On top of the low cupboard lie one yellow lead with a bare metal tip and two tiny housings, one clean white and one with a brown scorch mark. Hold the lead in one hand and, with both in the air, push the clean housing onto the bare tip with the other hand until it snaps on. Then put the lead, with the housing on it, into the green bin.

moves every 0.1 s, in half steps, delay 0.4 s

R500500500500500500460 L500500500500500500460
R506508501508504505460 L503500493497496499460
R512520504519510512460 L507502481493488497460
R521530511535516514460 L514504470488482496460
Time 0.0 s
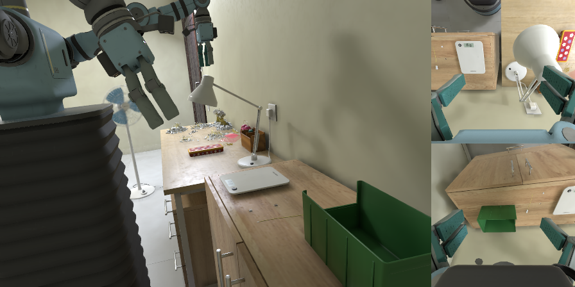C515 R481515356539592501492503600120e419443314 L495491510500600500478500597120e437444497

R530538522549520514460 L520504460485474495460
R533538531558522511460 L524504455482470494468
R536532539560524503460 L525502456482470494500e507530496
R535526542561526495468 L523502457482470494500e512538497
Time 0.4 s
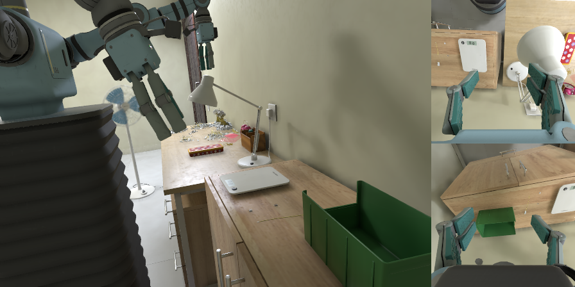C515 R483519357533594512499488599075e421444315 L496491506502600495470505595064e438445496

R530520540559528489500 L522502460481470495500
R527514533556534484500 L521502461481472495500
R522512524551538483500e468582475 L520500464483472496500e505522497
R514512515541534486500e471568483 L517500471486476497500e508532497
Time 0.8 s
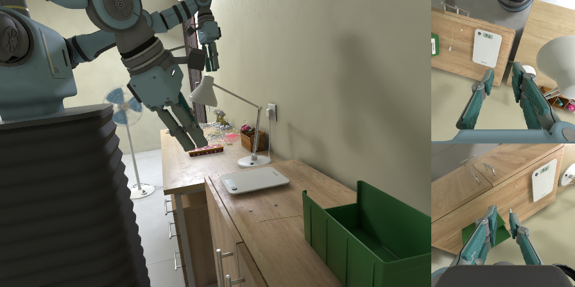C515 R491527365534582545516447583009e424452314 L502492497508598484450518585032e440451495

R507510507527528490500e472554489 L512502481489484497500e506528499
R503504508520522495500e480538494 L509504488492488498500
R501500509518520496500e492514498 L510502489492488498500
R499504503516520495500e494510499 L509502488492490498500
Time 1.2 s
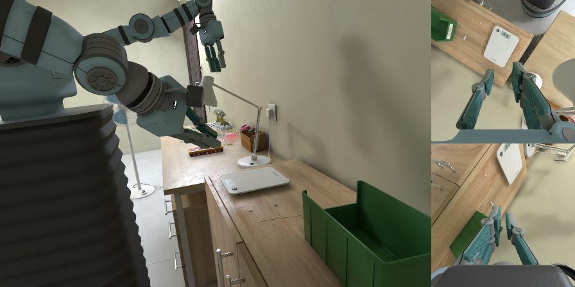C515 R496531370558556560528418550009e418468309 L506492488515595474433529568032e441455494

R498506497511522498500 L507500489493490497500
R497504495512522500500e492510498 L505500490494490499500
R495504496512520500500e468546494 L505502490494490499500
R493504500513520502500e457564496 L505502490494490499500
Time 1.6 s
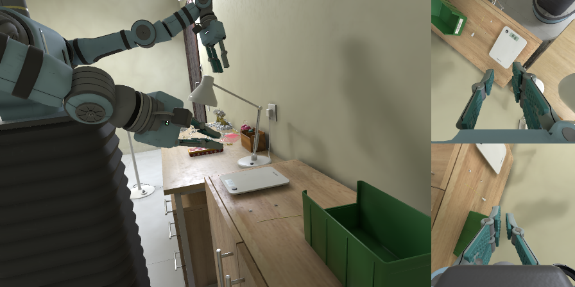C515 R496531371569546556531411534009e416473308 L508492485519594471428533561032e442459493

R492504503513518502500 L505502490494490499500
R494504501513520502500 L505502490493488500500
R494506501520536506500 L508506483489482497500
R493510504526548512500 L510506478486476497500
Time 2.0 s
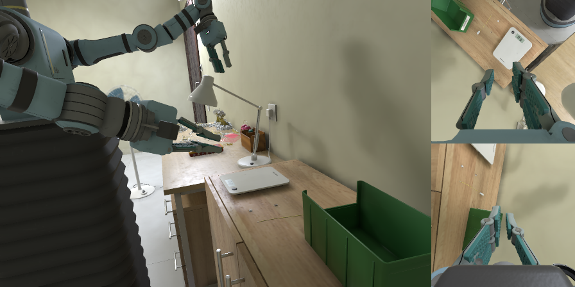C515 R495532371577542549536409521009e410481307 L509493483522592469424536554032e442463493

R498510508530552519500 L509508476483472496500
R509510511534550521500 L506510475483472496500
R523514511535546523500 L504512476482474497500
R538518512537546529500 L504514476480472498500
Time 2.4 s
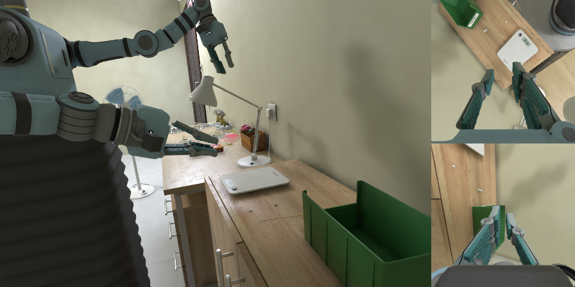C515 R494534371586541531544411493009e401500312 L511494479528589465417541538032e443470492

R546522514536542532500 L504514476480472498500
R551526518537542533500 L504512472478474499500
R549526522536542534500 L505510471478480502500
R545526526533542538500 L505510474479484504500
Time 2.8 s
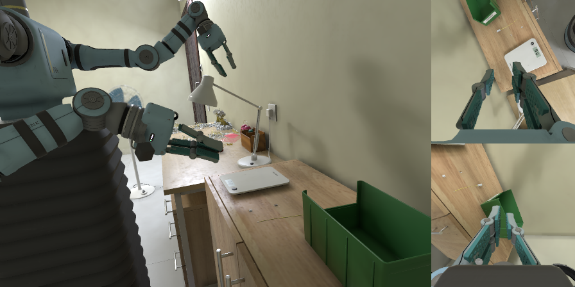C515 R500538373584552513551428454009e402526332 L512496473539583461413547513032e442482490

R538524535531540542500 L505506481483488503500
R533520541528538546500 L504502488489492502500
R524512546525538548500 L501502494
R514506550521538548500
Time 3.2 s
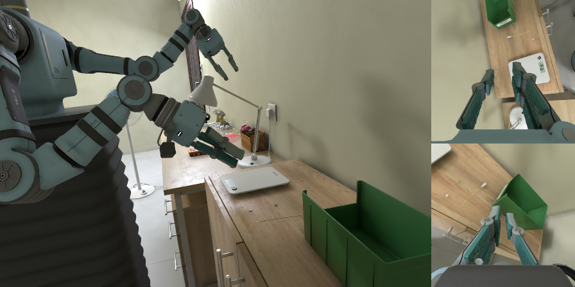C515 R509543378572569506549454426009e420534356 L513498468544578455412547494032e440490487

R504498545515534543500
R495490538509528537500
R494488528505520527500
R493490519503512520500
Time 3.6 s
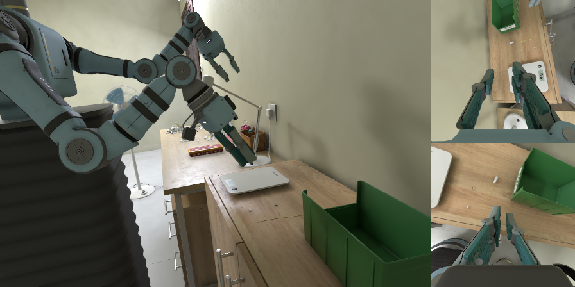C515 R515547390542591505534490406009e439527375 L514499466545576453412545488032e440491487

R495494508501506509500
hold
R499500498500500500500
hold
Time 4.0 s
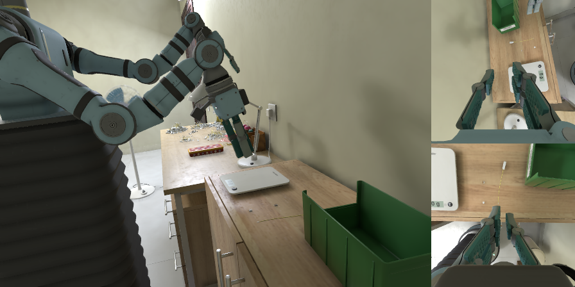C515 R514545396525597504522498403009e448518383 L514499466545576453412545489032e440491487

R500502500
R500508500e500508500 L500508500e500508500
R500522500e500522500 L500522500e500522500
R500536500e500536500 L499538498e500538500
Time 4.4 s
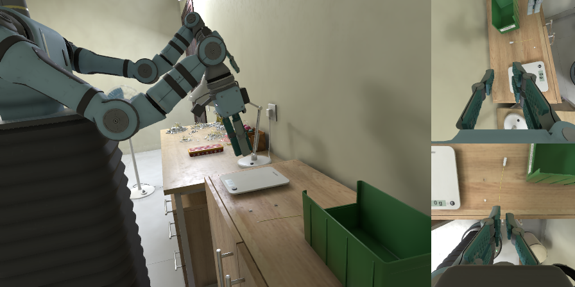C515 R514545396524597504522498402009e449518384 L514499466545576453412545489032e440491487

R500548500e498544501 L500548500e498546501
R500548500e497544499 L500548500e498546501
R500540500e500540500 L500540500e500540500
R500536500e500538500 L500534500e501536502
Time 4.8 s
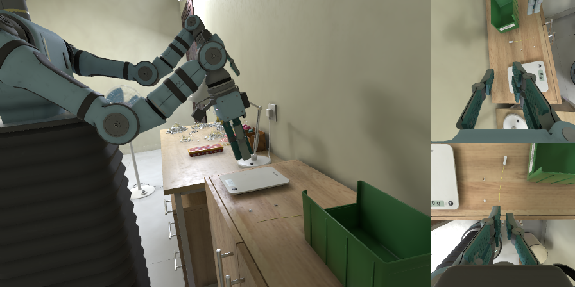C515 R514551396524597503522498402009e448522384 L514505466545576453412545489032e440496487

R500536500e500540500 L498536501e501538502
R500536500e500540500 L498538501e500538500
R500538500e500540500 L500538500e500538500
R500540500e500540500 L500540500e500540500
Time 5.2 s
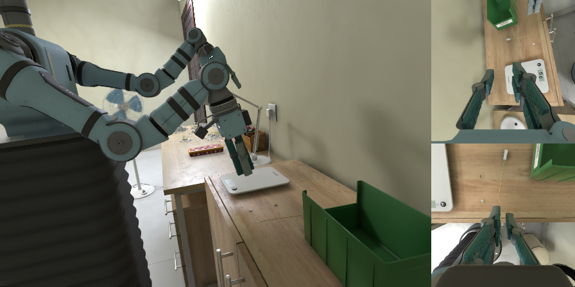C515 R514560396524597503522498402009e448532383 L514514466545576453412545489032e440505487

R500538500e500540500 L499536498e500538500
R500528500e503536501 L499528498e503532501
R500512500e506522501 L500512500e503516501
L498502501
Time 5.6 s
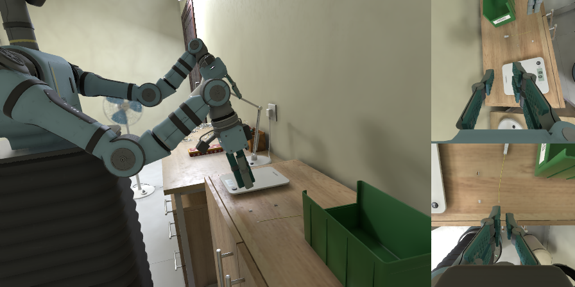C515 R514568396524597503522498402009e448540384 L514522466545576453412545489032e440514487

hold
hold
hold
hold
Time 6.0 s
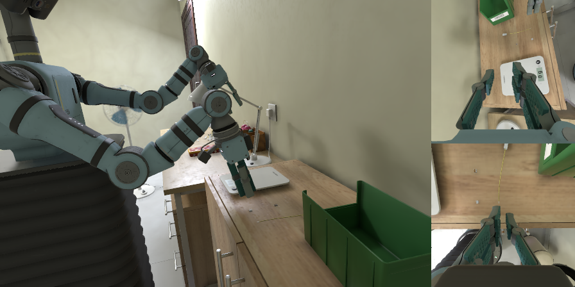C515 R514572396524597504522498402009e449545384 L514526466545576453412545489032e440518487

R500510500e498508501 L500510500e500508500
R498524501e498524501 L500524500e500522500
R498538501e498538501 L500538500e500538500
R500546500e499544498 L500546500e500544500
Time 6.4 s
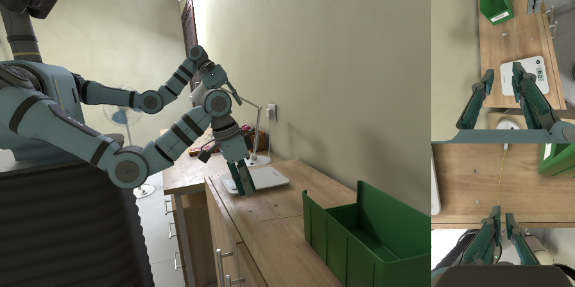C515 R514572396524597504522498402009e449545384 L514526466545576453412545489032e440518487

R500544500e499542498 L500544500e500544500
R500534500e502538499 L500536500e501536502
R500518500e503524501 L500518500e503522501
hold
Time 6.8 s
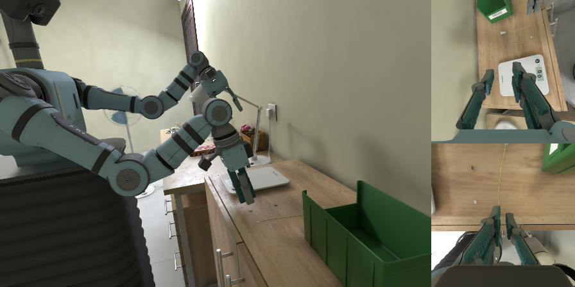C515 R514580396524597504522498402009e448552384 L514534466545576453412545489032e440526487

hold
hold
hold
R500504500499500503500
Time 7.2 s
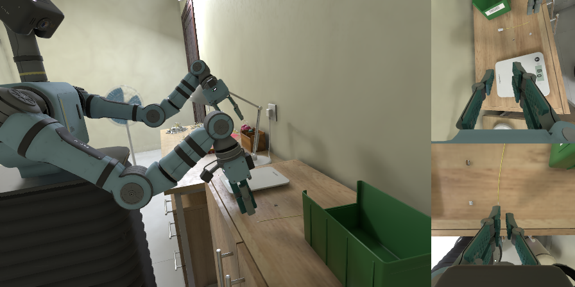C515 R514584396524597504522498402009e449558384 L514538466545576453412545489032e440531487

R506516506498500513500
R513528513497500525500
R514532515496500531500
R513528513495500526500
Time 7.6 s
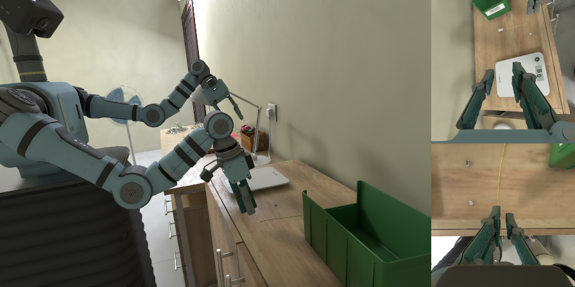C515 R514585396522598503522498402009e449557384 L514538466545576453412545489032e440531487

R507516507498500515500
hold
hold
hold
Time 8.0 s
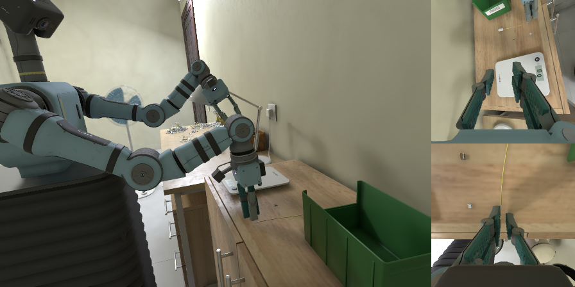C515 R517592399501600500522500402009e458544388 L514538466545576453412546489032e440531487

hold
R501504502
R503508501
R503508501
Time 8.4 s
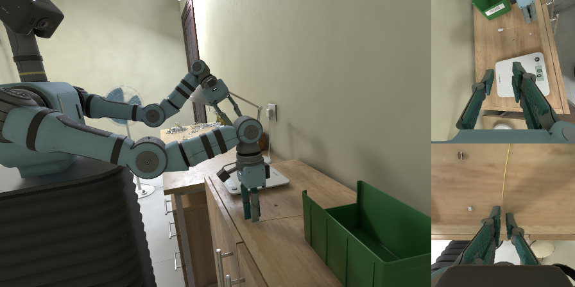C515 R517592399500600500522500402009e458542388 L514538466545576453412545489032e440531487

R504506502
R504506502
R506506501
R506506501
